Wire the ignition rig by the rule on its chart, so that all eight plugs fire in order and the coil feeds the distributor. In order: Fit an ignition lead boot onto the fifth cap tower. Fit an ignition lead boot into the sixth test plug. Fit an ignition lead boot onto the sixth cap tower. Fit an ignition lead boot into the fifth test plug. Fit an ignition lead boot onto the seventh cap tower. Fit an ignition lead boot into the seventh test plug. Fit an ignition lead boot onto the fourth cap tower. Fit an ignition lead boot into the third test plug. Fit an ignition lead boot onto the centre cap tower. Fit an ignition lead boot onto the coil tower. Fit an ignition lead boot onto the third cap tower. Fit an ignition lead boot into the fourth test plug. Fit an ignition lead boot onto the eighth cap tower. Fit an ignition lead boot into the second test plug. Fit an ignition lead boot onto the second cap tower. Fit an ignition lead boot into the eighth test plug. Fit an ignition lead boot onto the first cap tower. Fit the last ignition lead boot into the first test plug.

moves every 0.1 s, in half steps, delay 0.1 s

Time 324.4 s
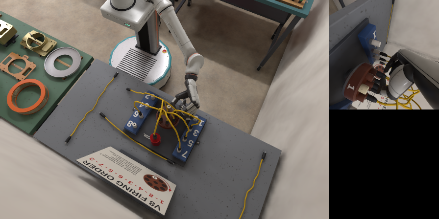C569 R517746345428537441565506425011t524543655i525590656m509562605r486557593l470555585e482668479

R553478554497498500500t500499500i500501500
R547474562491488498500
R530478565488478495500i500501500
R506484562490470493500
R488494554493466493500
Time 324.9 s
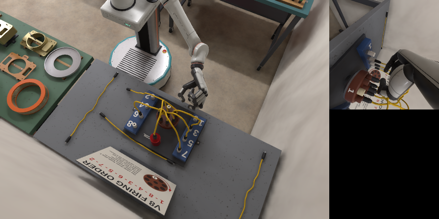C569 R528741357435535432572501431013t524543655i525591656m509562605r486557594l470555585e484657487

R472502542495466493500
R462502536500466494500
R453500528503468494500
R447498522504470496500
R443500518506470497500
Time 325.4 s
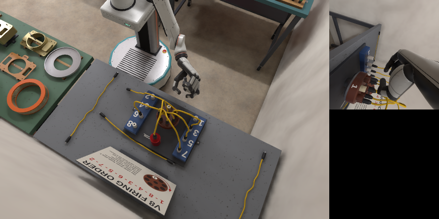C569 R523740368464535414591493459013t524542655i525591656m509562606r486557594l470555585e471640492

R437500516507470498500
R431500516507470498500
R430500517508472500500
R429502522510472501500
R427504523513472501500
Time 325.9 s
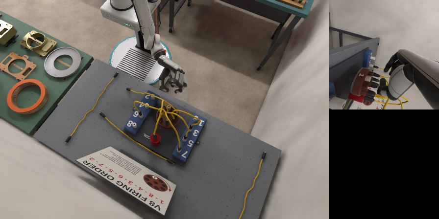C569 R507740374492541409599493489013t524542655i525591656m509562606r486557594l470555585e451630493

R423506525514470502500
R422504526514470502500
R421502528516470504500
R422500529517470505500
R419498526520468505500
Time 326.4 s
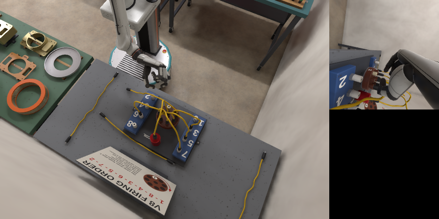C569 R489742382517551416598495517013t524542655i525591656m509562606r486557594l470555585e435627493

R416496524523464507500
R412498522527462511500
R405504524533460517500
R401512526538458524500
R402526527545456533500
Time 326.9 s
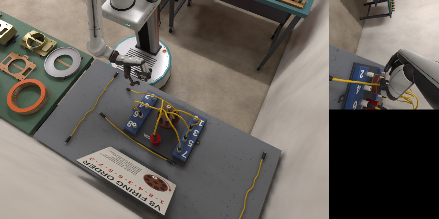C569 R467743390538571441586496550013t524542655i525591656m509562606r486557594l470555585e423632487

R411544524550458543500
R430566517548462549500
R457582509539468546500
R482590502523482532500
R496582499508494515500
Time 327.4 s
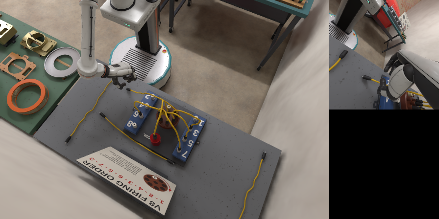C569 R448760397520597486564498577013t524542655i525591656m509562606r486557594l470555585e425654468

R500556500
R500532500
R500512500
R499502501
hold
